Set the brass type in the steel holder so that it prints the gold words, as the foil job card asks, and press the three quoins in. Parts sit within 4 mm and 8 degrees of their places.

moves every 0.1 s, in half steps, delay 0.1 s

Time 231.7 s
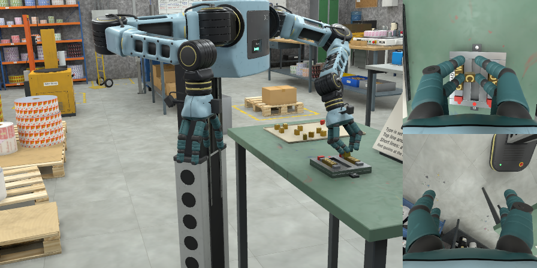C515 R500573502500600500546500589111t519434631i519566631m481566631r481434631e443507552 L617606597523590463405513473015t519516631i519484631m481484631r481517631e630524685

Lm500509497
hold
hold
L499498502m500510497
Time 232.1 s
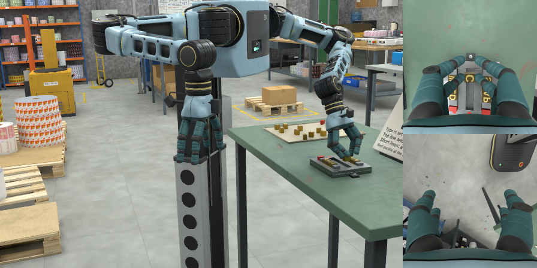C515 R500573502500600500546500589111t519434631i519566631m481566631r481434631e443507552 L616607593522590462404513474015t519516631i519484631m481484631r481516631e630526678

Lr500490496
L499500502
L501506503500502500500r500489496
L503510503m500510496
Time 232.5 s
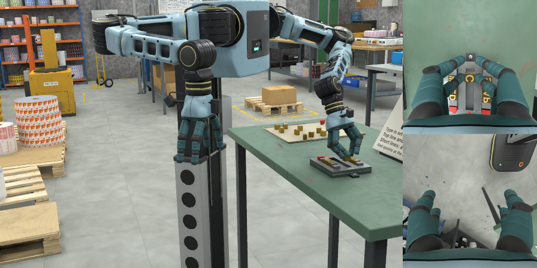C515 R500573502500600500546500589111t519434631i519566631m481566631r481434631e443507552 L616607593522590462404513474015t519516631i519484631m481484631r481516631e630526678

L505514504
L505514504502502501500m500511496
L503514503
L501514503
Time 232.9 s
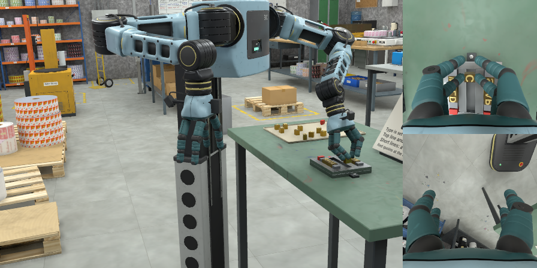C515 R500573502500600500546500589111t519434631i519566631m481566631r481434631e443507552 L617609593522590462404512475015t519516631i519484631m481484631r481516631e630527678

L499514502
L499512502
L497510501r500489496
L496508501
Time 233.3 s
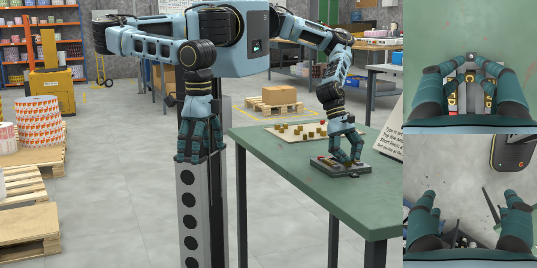C515 R500573502500600500546500589111t519434631i519566631m481566631r481434631e443507552 L617612593521590462404512475015t519516631i519484631m481484631r481516631e630528677

L494506500m500512496
L497506501498500506500
L502506501496500513500
L507508498494500519500e504488508
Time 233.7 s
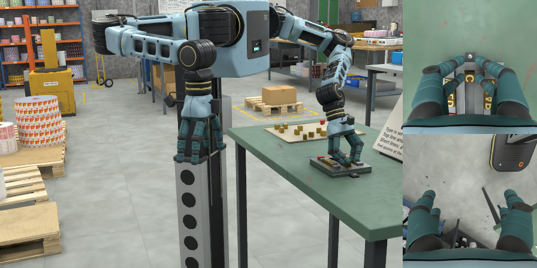C515 R500573502500600500546500589111t519434631i519566631m481566631r481434631e443507552 L617613592520590462404511475015t519516631i519484631m481484631r481516631e629529677

L509506497493500521500
L508504496r500488496
L504502499497500510500m500512495
hold
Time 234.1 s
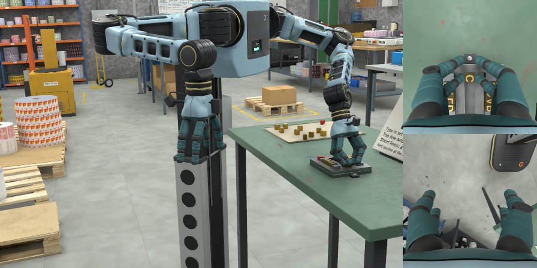C515 R500573502500600500546500589111t519434631i519566631m481566631r481434631e443507552 L618614592512591460403502475015t519516631i519484631m481484631r481516631e630527678

Lm500513495
L499498502
hold
Lt500505500i500495500m500508496r500492496
Lt500507500i500493500m500504497r500496496
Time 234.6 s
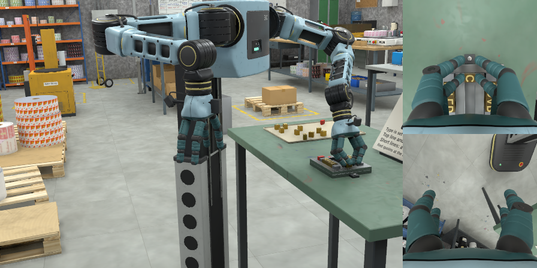C515 R500573502500600500546500589111t519434631i519566631m481566631r481434631e443507552 L618614592510591459403500475015t519516631i519484631m481484631r481516631e630527678

Lm500503497r500497496
Lm500502498r500498497
Lm500501498r500498498
Lm500500499r500499500
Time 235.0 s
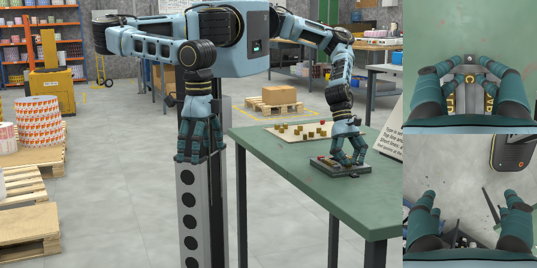C515 R500573502500600500546500589111t519434631i519566631m481566631r481434631e443507552 L618614592510591459403500475028t519522631i519478631m481483630r481517629e630527678

Lr500500501
Lm500499500r500501501
Lm500498501r500502501
Lm500496502r500503501
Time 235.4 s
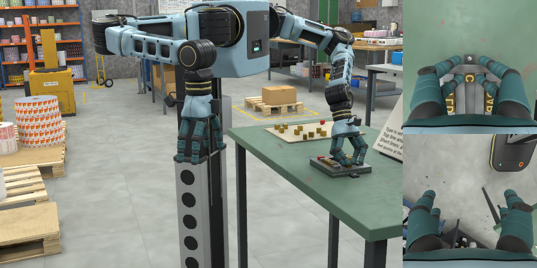C515 R500573502500600500546500589111t519434631i519566631m481566631r481434631e443507552 L618614592510591459403500475029t519522631i519477631m481481629r481519630e630527678

Lm500496502r500504501
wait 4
L498500506
hold
hold
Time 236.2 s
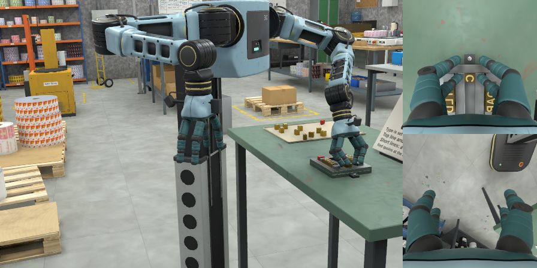C515 R500573502500600500546500589111t519434631i519566631m481566631r481434631e443507552 L618614592510591459403500475029t519522631i519477631m481478631r481522631e630527678

hold
hold
L499490502
L499478502
L499460502
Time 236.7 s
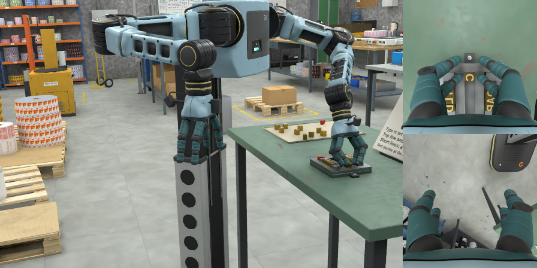C515 R500573502500600500546500589111t519434631i519566631m481566631r481434631e443507552 L618614592510591459403500475029t519522631i519477631m481478631r481522631e630527679

L499446510
L503444551500496500500
L506452600500492500500e485458602
L512464642500490500500e464456642
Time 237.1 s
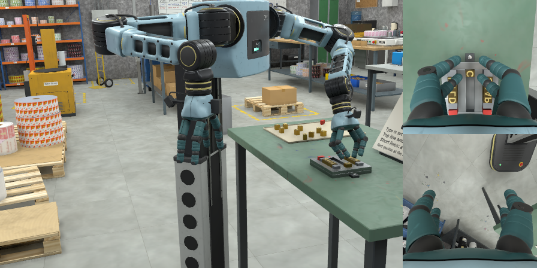C515 R500573502500600500546500589111t519434631i519566631m481566631r481434631e443507552 L618607594511591459403500475029t519522631i519477631m481478631r481522631e630523682

L513476665500488500500e442456660
L513484672500488500500e419456665
L511488673500488500500
L512492671500488500500
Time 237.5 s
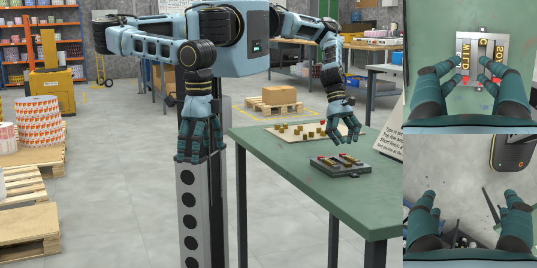C515 R500573502500600500546500589111t519434631i519566631m481566631r481434631e443507552 L620602617513591460405500469029t519523631i519477631m481478631r481522631e623516706

L510494671500486500500
L512498671500486500500
L513500674500486500500
L515502674500488500500
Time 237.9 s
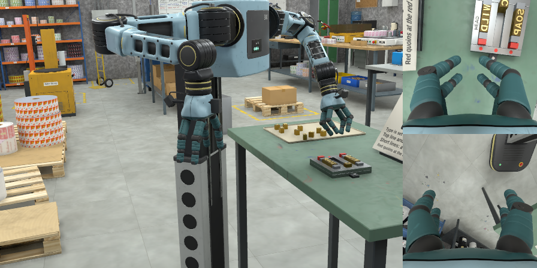C515 R500573502500600500546500589111t519434631i519566631m481566631r481434631e443507552 L622601643516590460407500463029t519523631i519477631m481478631r481522631e602510728

L515504672500488500500
L515506672502488501500
L517508673503486499500
L517512673503486499500e431458508
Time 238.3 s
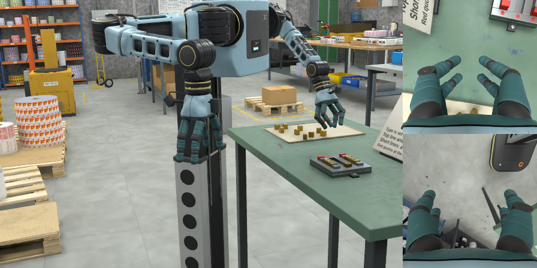C515 R500573502500600500546500589111t519434631i519566631m481566631r481434631e443507552 L624602667518590461409499458029t519523631i519477631m481478631r481522631e580501737

L519514667501488498500e433486506
L515518645
L512520615
L506516573
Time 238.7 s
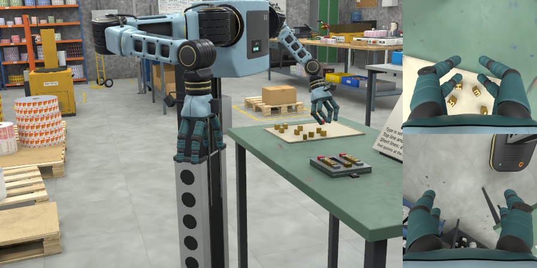C515 R500573502500600500546500589111t519434631i519566631m481566631r481434631e443507552 L627604697521590463413500451029t519523631i519477631m481478631r481522631e569497739

hold
hold
hold
L500500500500498500500
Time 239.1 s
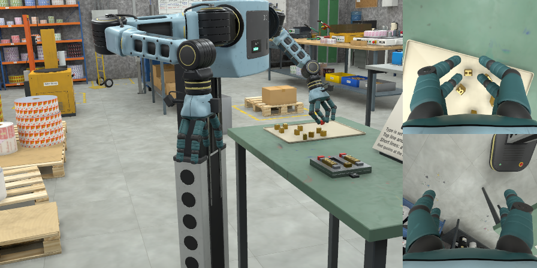C515 R500573502500600500546500589111t519434631i519566631m481566631r481434631e443507552 L628606706521590463413500450029t519523631i519477631m481478631r481522631e566500739

hold
hold
L505520497502498501500
L509538497
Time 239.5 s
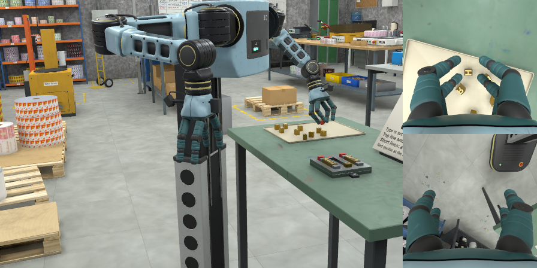C515 R500573502500600500546500589111t519434631i519566631m481566631r481434631e443507552 L627606706522590463414500450029t519523631i519477631m481478631r481522631e566500739

L509552497
L504554499502500501500
L502546501
L500534500
